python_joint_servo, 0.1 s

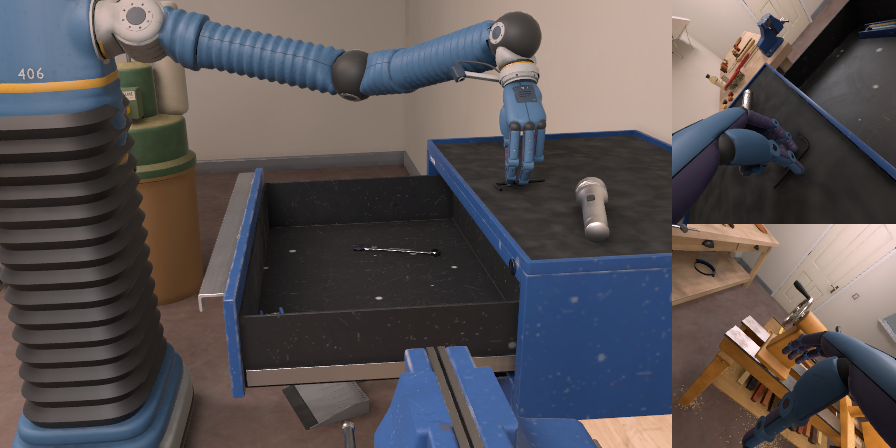R joints 97 18 -80 79 -119 84 -120, 877 41 351, 0 0 -100, 100 0 0, 116, tips 15 -27 139, 23 111 142, 6 111 142, -11 111 137. L joints 33 73 -6 61 80 -75 -30, 618 976 178, -7 1 -100, -100 4 7, 16, tips 15 -26 144, 23 -57 142, 7 -57 142, -9 -31 70. Torso joints 372. Camera 1690 636 492, -94 3 -34, 5 100 -4
right.servo_j([1.695, 0.318, -1.398, 1.384, -2.084, 1.459, -2.092])
right.gripper.move(0.116)
right.move_thumb(0.015, -0.027, 0.139)
right.move_index(0.023, 0.111, 0.142)
right.move_middle(0.006, 0.111, 0.142)
right.move_ring(-0.011, 0.111, 0.137)
left.servo_j([0.569, 1.277, -0.097, 1.062, 1.389, -1.313, -0.515])
left.gripper.move(0.016)
left.move_thumb(0.015, -0.026, 0.144)
left.move_index(0.023, -0.057, 0.142)
left.move_middle(0.007, -0.057, 0.142)
left.move_ring(-0.009, -0.031, 0.070)
torso.move(0.372)

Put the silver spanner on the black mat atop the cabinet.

left.servo_j([0.585, 1.280, -0.101, 1.063, 1.385, -1.326, -0.512])
left.move_thumb(0.015, -0.026, 0.145)
left.move_index(0.024, -0.058, 0.142)
left.move_ring(-0.009, -0.031, 0.071)
